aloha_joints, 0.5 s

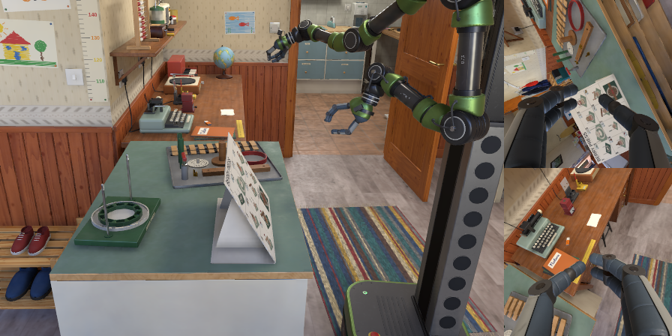R joints 52 45 51 54 -60 66, 637 -781 385, 50 -49 -72, -80 -59 -15, 6, tips 0 -12 145, 12 11 146, -12 11 146. L joints -52 -17 127 -22 -106 17, 380 13 294, 79 -19 -58, -44 49 -75, 30, tips 0 24 145, 12 -23 146, -12 -23 146. Torso joints 821. Base. Camera 539 1591 790, 7 -92 -39, -100 -9 2
[-0.912, -0.291, 2.212, -0.380, -1.842, 0.297, 0.24, 0.000, 0.024, 0.145, 0.012, -0.023, 0.146, -0.012, -0.023, 0.146, 0.902, 0.792, 0.888, 0.941, -1.054, 1.158, 0.05, 0.000, -0.012, 0.145, 0.012, 0.011, 0.146, -0.012, 0.011, 0.146, 0.821, 0.000, 0.000, 0.000]

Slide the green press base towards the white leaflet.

[-0.948, -0.282, 2.206, -0.392, -1.858, 0.324, 0.24, 0.000, 0.025, 0.145, 0.012, -0.023, 0.146, -0.012, -0.023, 0.146, 0.919, 0.801, 0.862, 0.963, -1.056, 1.134, 0.05, 0.000, -0.012, 0.146, 0.012, 0.010, 0.146, -0.012, 0.010, 0.146, 0.821, 0.003, -0.058, 0.206]
